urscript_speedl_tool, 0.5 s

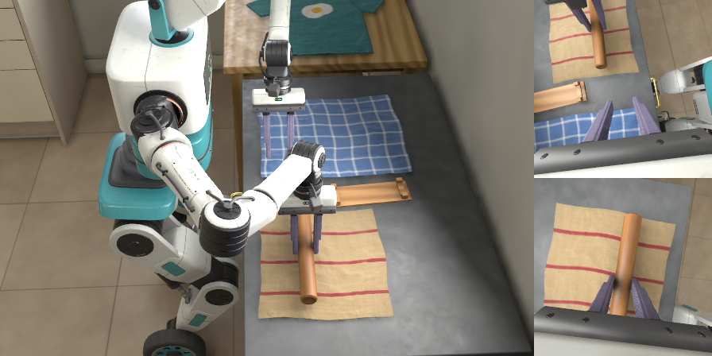R 74 1152 883, 0 98 -19, -100 0 -2, 37. L 16 1084 1141, 1 94 -34, -100 0 -2, 44. Base. Camera 1962, -1 72 70, 100 1 0

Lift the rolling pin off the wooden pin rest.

speedl(in_tool([-0.006, 0.002, 0.038, 0.00, 0.00, 0.00]), a=5) # right
rq_move(151) # right
speedl(in_tool([0.000, 0.000, 0.000, 0.00, 0.00, 0.00]), a=5) # left
rq_move(168) # left
set_base([0.000, 0.000, 0.000])
